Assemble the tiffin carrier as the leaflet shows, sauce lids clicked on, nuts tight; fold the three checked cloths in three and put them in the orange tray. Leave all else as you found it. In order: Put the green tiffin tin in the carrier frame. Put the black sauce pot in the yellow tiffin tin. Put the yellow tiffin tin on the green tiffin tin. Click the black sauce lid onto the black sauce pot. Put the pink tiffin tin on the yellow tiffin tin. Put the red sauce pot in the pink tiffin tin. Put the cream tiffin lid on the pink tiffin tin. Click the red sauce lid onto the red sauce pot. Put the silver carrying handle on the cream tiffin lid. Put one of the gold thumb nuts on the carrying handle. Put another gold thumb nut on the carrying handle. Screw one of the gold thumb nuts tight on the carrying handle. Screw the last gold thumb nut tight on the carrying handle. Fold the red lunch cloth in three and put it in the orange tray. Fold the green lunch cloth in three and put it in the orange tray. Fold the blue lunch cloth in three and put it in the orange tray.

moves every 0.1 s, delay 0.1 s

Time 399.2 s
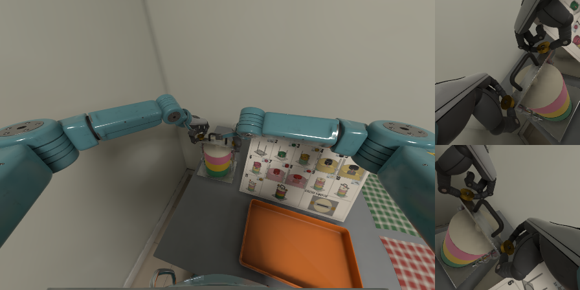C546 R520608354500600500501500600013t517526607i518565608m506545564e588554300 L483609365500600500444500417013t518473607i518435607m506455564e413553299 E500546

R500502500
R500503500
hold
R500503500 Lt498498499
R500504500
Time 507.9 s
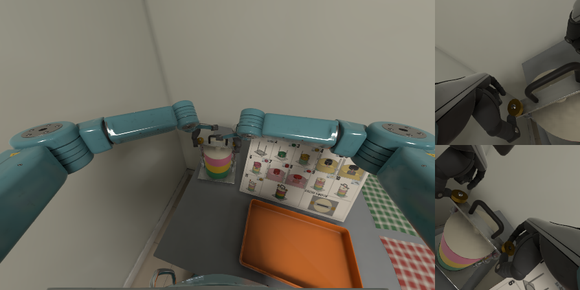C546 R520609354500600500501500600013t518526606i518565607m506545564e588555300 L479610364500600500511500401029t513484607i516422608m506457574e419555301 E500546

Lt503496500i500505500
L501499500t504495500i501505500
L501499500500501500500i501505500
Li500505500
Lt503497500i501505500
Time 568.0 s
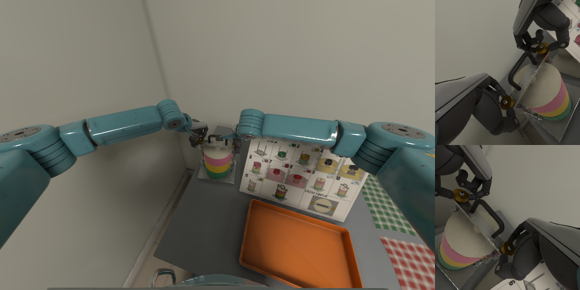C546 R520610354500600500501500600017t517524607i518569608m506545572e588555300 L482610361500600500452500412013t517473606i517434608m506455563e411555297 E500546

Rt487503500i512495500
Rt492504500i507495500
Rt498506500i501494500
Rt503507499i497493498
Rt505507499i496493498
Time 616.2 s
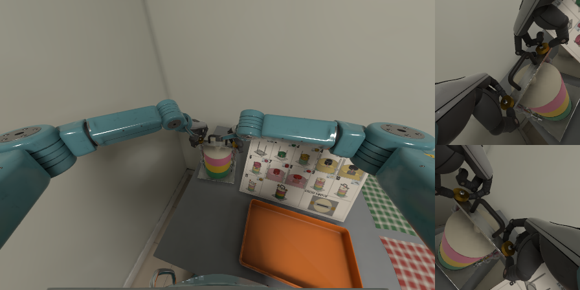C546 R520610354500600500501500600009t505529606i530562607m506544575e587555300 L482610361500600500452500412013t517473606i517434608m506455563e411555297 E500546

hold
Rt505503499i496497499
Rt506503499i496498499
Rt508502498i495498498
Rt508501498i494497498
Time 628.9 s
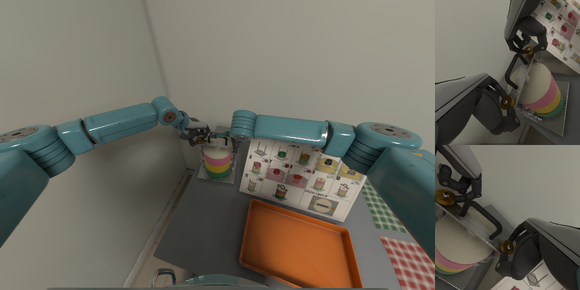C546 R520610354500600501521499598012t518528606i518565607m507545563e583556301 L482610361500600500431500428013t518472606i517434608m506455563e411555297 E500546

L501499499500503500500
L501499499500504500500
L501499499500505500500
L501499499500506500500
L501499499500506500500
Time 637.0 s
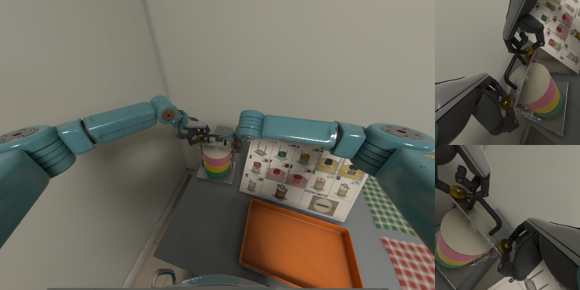C546 R521610354500600501505499600009t515529607i518562607m507545563e588556300 L482610361500600500427500431012t516472606i517434608m506455563e411555297 E500546

hold
R498499501500503501500t506514493i502486493
R498499500500504501500
R498500500500504500500
R498500501500503500500
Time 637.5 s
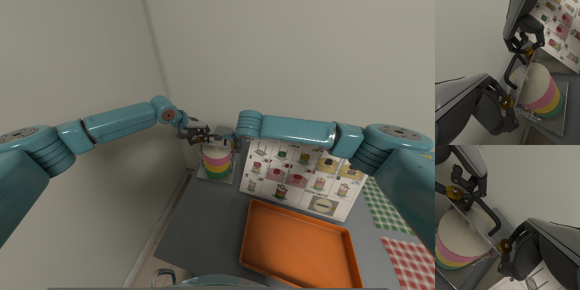C546 R521610354500600501510499599009t514529607i518562607m507545563e587556300 L482610361500600500427500431012t516472606i517434608m506455563e411555297 E500546

R498499501500503500500
R498499501500503500500
R498500501500503500500
Rt508514493i503486494
R498499501500503500500
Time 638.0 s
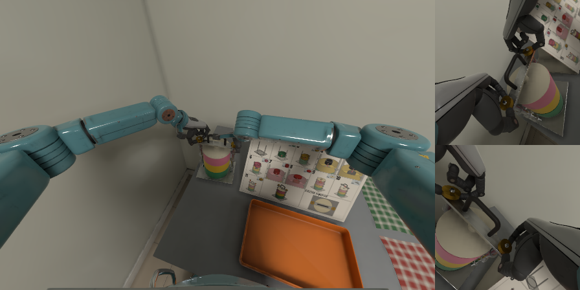C546 R521610354500600501513499599009t514529607i518562607m507545563e586556301 L482610361500600500427500431012t516472606i517434608m506455563e411555297 E500546

R498499501500505500500
R497500501500506500500
R497500501500506500500e493497502
R497500500500504500500
R497500500500503500500
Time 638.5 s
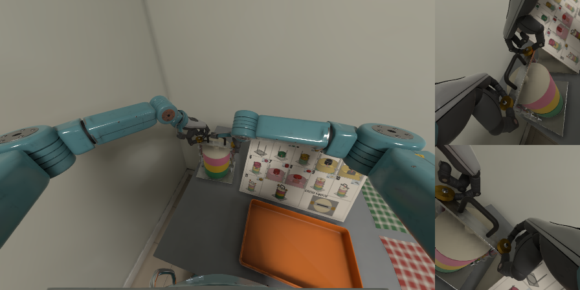C546 R521610354500600501521499598008t515530607i520562608m507545563e584556301 L481610362500600500427500431012t516472606i517434608m506455563e410556297 E500546

hold
R495499501500502500500
hold
R495499501500501500500
Lt501491496
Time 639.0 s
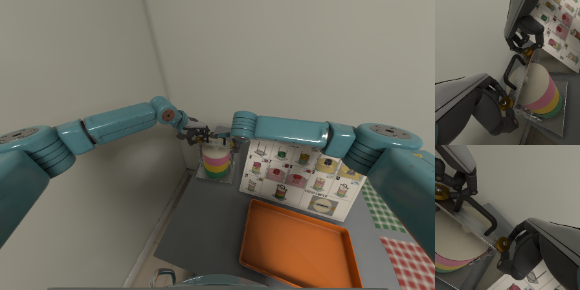C546 R522610354500600501524499597004t518533605i520559607m507545563e583556301 L482610361500600500427500432011t514472606i518437607m506455563e411556297 E500546

Rt505514493i501485493 L502499500500501500500
hold
R495499501500500501500 Li501507497
L501500501
hold
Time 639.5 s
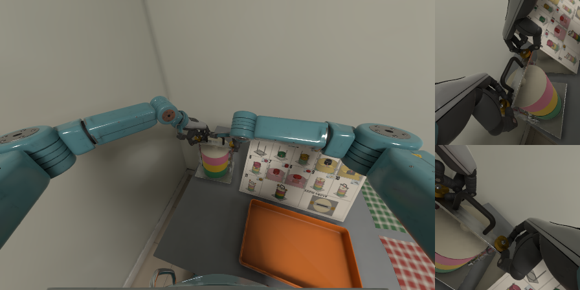C546 R522610354500600501525499597000t519534605i520555606m507545563e583556301 L482610361500600500427500432008t515470606i518439606m506455563e410556297 E500546

hold
R494499501 Lt502494496
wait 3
Rt503508497i500493496 Lt501496499i501504498
Rt501502499i500498499 Lt500499500i500501500
Rt500499500i500501500 Lt500501500i500499500
Rt501498500 Lt500502500i500499500
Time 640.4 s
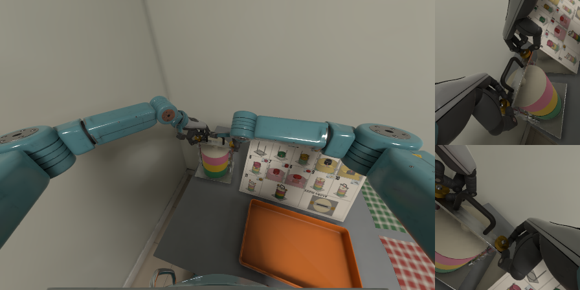C546 R521610354500600501525499597001t518535605i519556607m507545563e583556302 L482610361500600500426500432008t515470607i518438607m506455563e410556297 E500546

Rt501498499i500500499 Lt500502500i500498499
Rt502497499i501501499 Lt500502500i500498500
Rt501493501i500508500m500499503 Lt500506500i499493500m500501503
Rt500487500i498516500m500499506 Lt500511499i498489501m500500506
Rt500482500i496521499 Lt500510498m500502507
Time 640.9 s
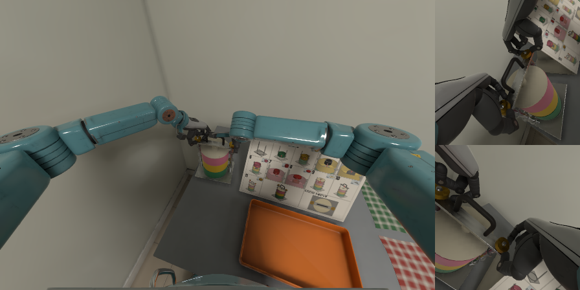C546 R521610354499600501525499597009t517528606i520562607m507544564e583556302 L482610361500600500426500432016t515476607i518433606m506456565e411556297 E500546

Rt499485499i497512500m500500506 Lt501506499i499494501m500500506
Rt499495500i498504500m500500506 Lt501501500m500500505
Rt499501500i499499501
Rt500503499 Lm500500503
Rm500500501
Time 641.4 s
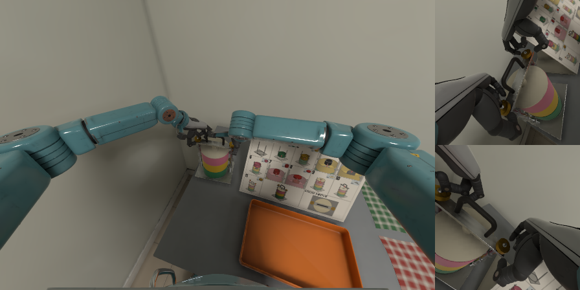C546 R520610354500600501525499597027t516517607i516576607m507543573e583556302 L482610361500600500427500432027t516482606i516425608m506457574e411556297 E500546

hold
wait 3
R500497500e501502502 Le498504501
R500495500m500500501 L500500500
R500491500 L500497500
R500488500 L500493500m499500501
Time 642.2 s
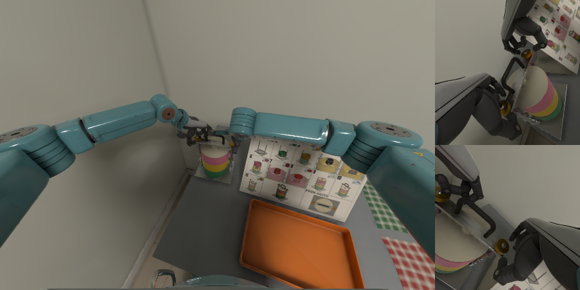C546 R517604353499600501525499597027t516518606i516576607m507543574e580552300 L479605360500600500426500433027t516482606i516425608m506457574e407552297 E500546

R499488500500497499500 L500488500
R498489500500493500500 L499486500500499500500
R497492501500489500500 L499488501500495500500
R497495500500485500500 L499490501500490500500m501500500
R497496500499484500500 L498492501500487500500
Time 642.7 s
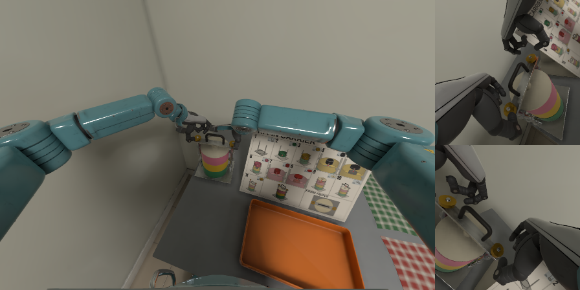C546 R516599353500600501513499599027t516518606i516576607m507543574e581549300 L479600360500600500430500429027t516482606i516425608m505457575e406550297 E500546

R497496500499484500500 L497493502500486500500
R496496501500484500500 L497494502500486500500
R496496500500484500500 L498495502500486500500
R497496500500485500500 L499496501500488500500
R497496500500487500500e506494499 L499497501500492500500
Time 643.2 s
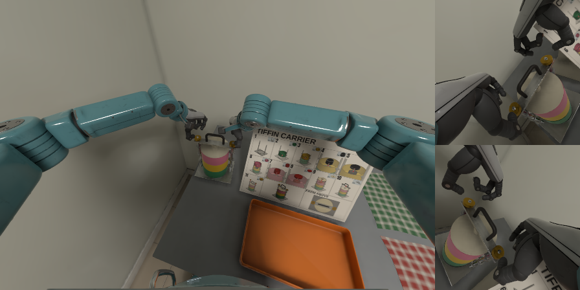C546 R514596353500600500481500598027t516518606i516576607m507543574e586548299 L478596361500600500451500413027t516482606i516425608m506456575e406547297 E500546

R497497500500491500500 L499498500500496500500
R498499500500494500500
hold
R501500500500499500500
hold
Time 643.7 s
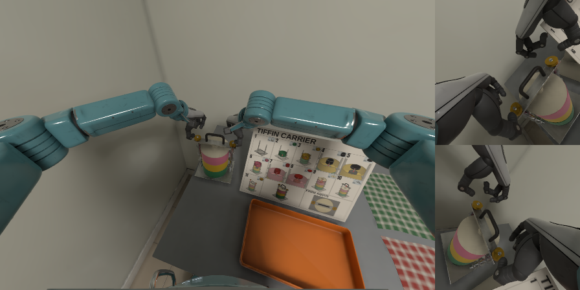C546 R513595353500600500471500596027t516518606i516576607m507543574e588546299 L478595361500600500454500411027t516482606i516425608m506456575e406547297 E500546

R500500500
hold
Lt500500501i500499502
Lt501504508i500492510m499499511
Lt503514515i501481516m498486534
Lt500523516i503476514m498463547
Lt497525509i504482507m499443538
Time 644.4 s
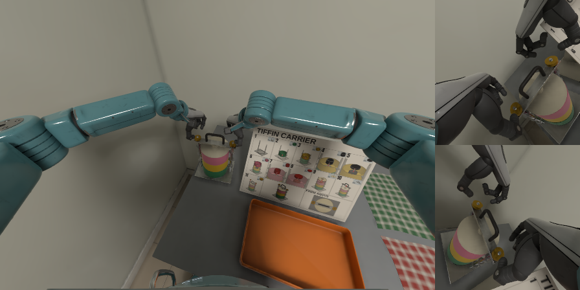C546 R514595353500600500471500596027t516518606i516576607m507543574e588546298 L477595361500600500454500411045t518491618i516410622m505452598e406547297 E500546

Lt500517502i504492502m500457518
Lt499508499i503496499m500474502
Lt499503499m500487499
hold
Rt500500501i500501502
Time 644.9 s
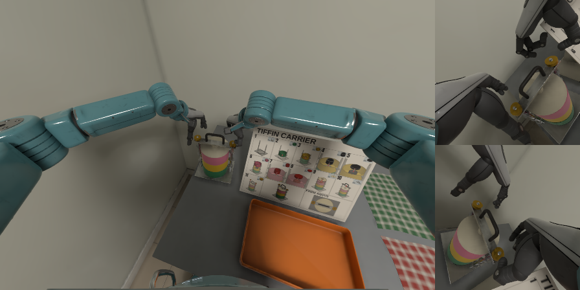C546 R513595353500600500471500596027t516518606i516576607m507543574e588546299 L477595361500600500454500411096t516512623i521398625m504397625e406547297 E500546

Rt502496508i500507510m499501511
Rt501487515i501518516m498512532
Rt500477516i503523514m498541547
Rt497475509i504518507m498555539
Rt501482502i504508501m500546518
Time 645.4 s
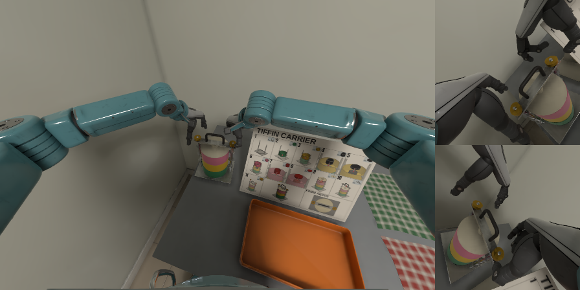C546 R513595353500600500471500596054t518505621i517595624m505554607e588546299 L477595361500600500454500411096t515512623i521398625m504394625e406547297 E500546

Rt499493499i503504499m500528503
Rt499497499m500513499
hold
Rm500503500
hold
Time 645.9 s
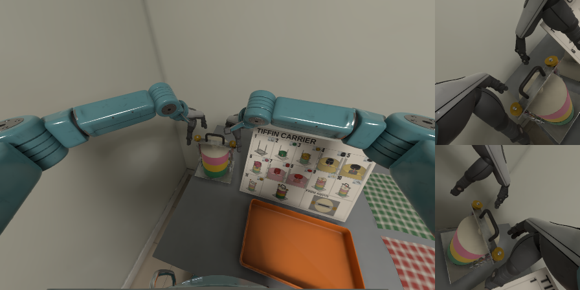C546 R513595353500600500471500596096t515488623i521605624m504605625e588546299 L477595361500600500454500411096t515512623i521398625m504394625e406547297 E500546

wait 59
Rt500509502i500491502m500496500 Lt500490502i500502500m500504500
Rt500515502i500485502m500490500 Lt500485502i500508500m500510500
R500501500t500516501i500485501m500488500 L500501500t500484501i500509500m500512500
Rt500511500i500489500m500488500 Lt500488500m500512500e500496500
Rt500509500i500490500m500488500 Lt500490500i500507499m500512500
Rt500511500i500489500m500488500 Lt500488500i500510500m500512500
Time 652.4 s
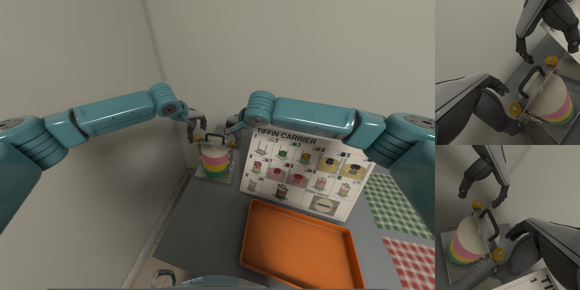C546 R514595353500600500471500596072t515504625i521589626m504594625e588546298 L477596361500600500454500411074t515496625i521408626m504406625e406547297 E500546

Rt500512500i500489500m500488500 Lt500494500i500510500m500512500
Ri500496500m500489500 Lt500497500i500511500m500511500
Rt500502500i500497500m500495500 Lt500498500i500504500m500505500
Rt500498500m500499500 Li500505500m500503500
Rt500503499i500495499m500499499 Lt500497500
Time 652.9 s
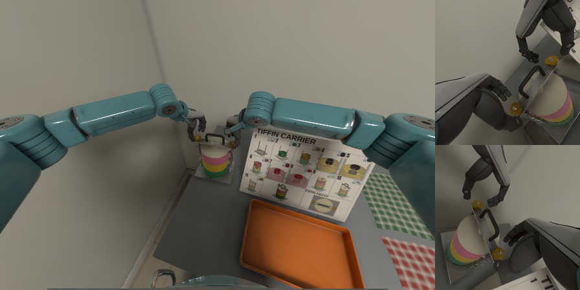C546 R513596353500600500471500596045t515517625i521577626m504577625e588546298 L477596361500600500454500411049t515486625i521422626m504423625e406546297 E500546

Rt500500499i500499500m500498500 Lt500501500i500501500
Rt500503500i500498500 Lt500494499i500505499m500503499
Rt500500501i500502500 Lt500499500i500501500m499500500
Rt500501500i500501500 Lt500494499i500504499m500502499
R500501500 L500501500t500500501i500498500m500499500
R500502500 L500502500t500501500
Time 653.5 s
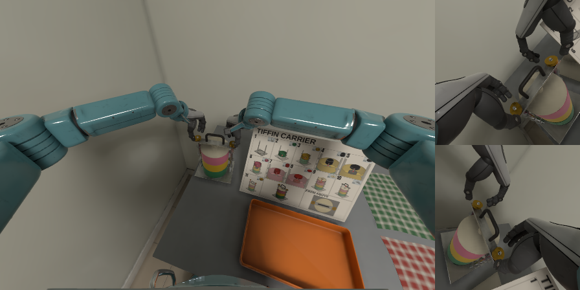C546 R513596353500600500471500596042t515518624i521575625m504576625e588546298 L477596361500600500454500411040t515481624i521426625m504425625e406547297 E500546

R500503500 L500503500t500502500
R499504500 L500503500
R499504500 L500503500
R500503500 L500503500
R500503500 L500503500
